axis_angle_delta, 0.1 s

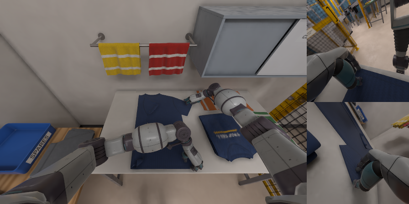R 812 -341 23, 36 10 -93, -9 99 8, 32, tips 20 32 153, 30 84 154, 6 84 154. L 309 -219 22, -2 -2 -100, 70 71 -3, 28, tips 22 -34 153, 30 -82 155, 6 -82 155. Base. Head 0 46. Camera 115 1 764, 69 0 -72, 0 -100 0

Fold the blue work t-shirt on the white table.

right position: 0.0 0.1 -0.5; rotation: -0.81 0.59 0.06 0.5; gripper: 3.2; thumb: 0.1 -0.1 0.0; index: 0.0 0.0 0.0; middle: 0.0 0.0 0.0
left position: 0.0 0.0 -0.2; gripper: 2.8; thumb: 0.0 0.0 0.0; index: 0.0 0.0 0.0; middle: 0.0 0.0 0.1
base: 0.0 0.0 0.0
